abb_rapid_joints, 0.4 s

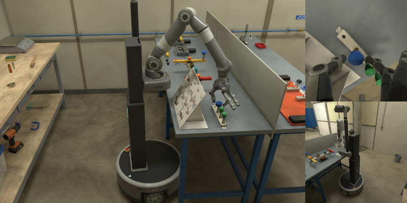R joints 19 27 -13 116 -2 45 1, 474 -239 108, 0 0 -100, 64 -77 0, 57, tips 0 -41 176, 30 124 157, 0 39 178, -30 125 157. Torso joints 807. Base. Camera -217 -1758 1078, 12 85 -51, 99 -15 -1
MoveAbsJ [18.6,27.0,-13.3,115.9,-1.8,44.6,0.5], vmax, fine, tool0;
g_MoveTo 57.4;
Set_thumb [0.0,-41.3,176.1];
Set_index [30.3,124.3,157.3];
Set_middle [0.0,39.4,178.2];
Set_ring [-30.3,124.8,156.8];
Set_torso [806.8];
Set_base [0.0,0.0,0.0];

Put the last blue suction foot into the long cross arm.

MoveAbsJ [18.8,28.3,-12.9,116.8,-0.3,41.2,1.1], vmax, fine, tool0;
g_MoveTo 32.8;
Set_thumb [0.0,-29.3,176.1];
Set_index [30.3,124.6,157.1];
Set_middle [0.0,27.4,178.1];
Set_ring [-30.3,124.6,156.7];
Set_base [0.1,0.0,0.0];
